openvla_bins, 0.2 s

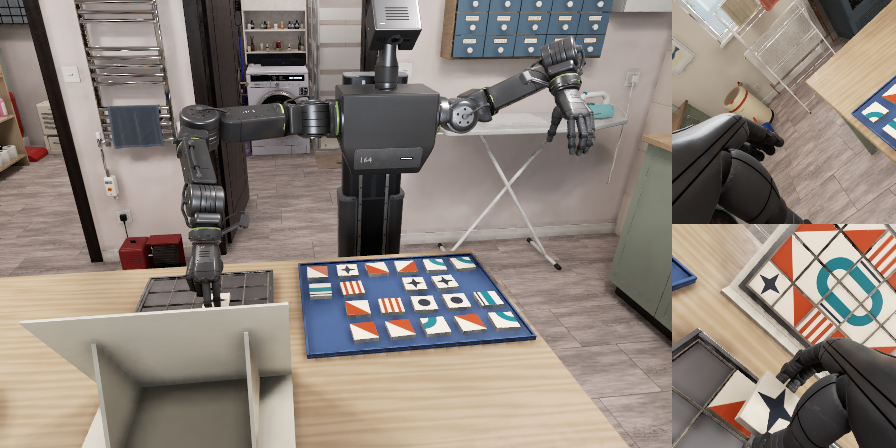R -242 154 933, 0 90 44, 12 44 -89, 46, tips 12 8 105, 20 67 106, 5 66 105, -8 34 48, -18 33 44. L 503 -178 1030, 0 90 44, -13 -43 89, 81, tips 13 10 103, 18 -89 104, 3 -90 105, -11 -90 102, -24 -88 86. Base. Camera 1475, 0 -90 -44

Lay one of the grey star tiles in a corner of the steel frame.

89 132 122 128 127 128 98 128 128 128 128 128 128 128 128 128 128 128 128 128 128 128 128 128 128 128 128 128 255 128 128 128 128 128 128 128 128 128 128 128 128 128 128 128 128 128 128
